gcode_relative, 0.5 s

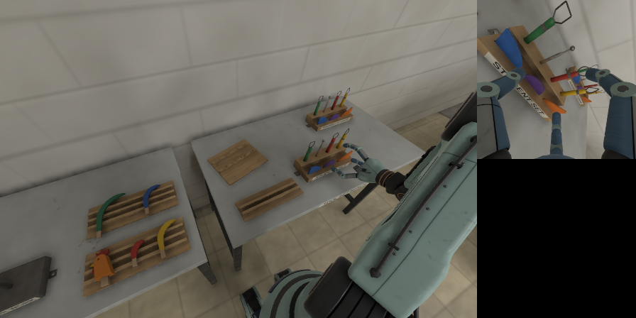R 322 -430 129, 93 -1 -37, 19 -85 49, 106, tips 0 -62 147, 51 29 146, -54 31 147. Base. Camera 43 179 720, 59 -26 -76, -40 -91 0

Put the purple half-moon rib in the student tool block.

G91 G1 X-19.6 Y0.3 Z43.3 A0.0 B0.0 C0.0 S108.6
M100 (index) 0.8 1.0 0.2
